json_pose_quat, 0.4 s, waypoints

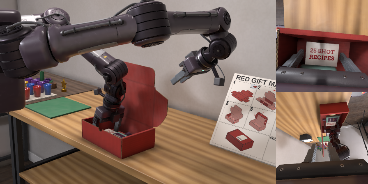R 612 -227 282, -4 76 -64, -100 -5 1, 32. L 514 62 20, -1 28 -96, 100 5 0, 102. Base. Camera -219 -995 543, 62 74 -26, 77 -64 3
{"right": {"position": [0.612, -0.227, 0.282], "rotation": [0.288, -0.655, 0.627, 0.309], "gripper": 0.032}, "left": {"position": [0.514, 0.062, 0.020], "rotation": [0.104, -0.684, -0.715, -0.098], "gripper": 0.102}, "base": [0.000, 0.000, 0.000]}

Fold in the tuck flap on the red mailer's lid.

{"right": {"position": [0.612, -0.218, 0.285], "gripper": 0.035}, "left": {"position": [0.515, 0.064, 0.104], "rotation": [0.097, -0.707, -0.693, -0.104]}}
